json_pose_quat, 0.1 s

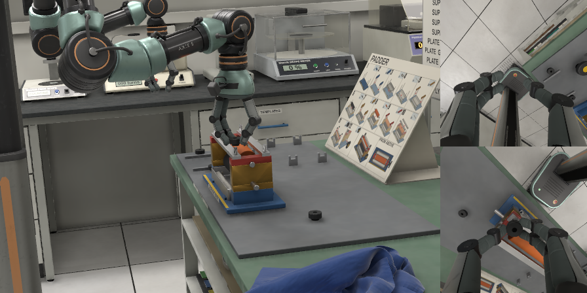R 356 -327 991, -1 2 -100, -59 81 2, 18, tips 0 -18 145, 12 17 146, -12 16 146. L 380 333 1018, 0 0 -100, 59 -81 0, 32, tips 0 25 146, 12 -24 147, -12 -24 147. Base. Camera -188 -1747 1332, 33 92 -23, 94 -35 -5
{"right": {"position": [0.356, -0.327, 0.991], "rotation": [0.001, 0.311, -0.950, -0.010], "gripper": 0.018, "thumb": [0.000, -0.018, 0.145], "index": [0.012, 0.017, 0.146], "middle": [-0.012, 0.016, 0.146]}, "left": {"position": [0.380, 0.333, 1.018], "rotation": [0.000, -0.951, -0.308, 0.000], "gripper": 0.032, "thumb": [0.000, 0.025, 0.146], "index": [0.012, -0.024, 0.147], "middle": [-0.012, -0.024, 0.147]}, "base": [0.000, 0.000, 0.000]}

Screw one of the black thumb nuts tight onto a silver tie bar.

{"right": {"position": [0.356, -0.327, 0.986], "gripper": 0.002, "thumb": [0.000, -0.003, 0.139], "index": [0.012, 0.003, 0.141], "middle": [-0.012, 0.003, 0.142]}, "left": {"position": [0.380, 0.333, 1.017], "rotation": [0.001, -0.951, -0.308, 0.000], "index": [0.012, -0.025, 0.147]}}
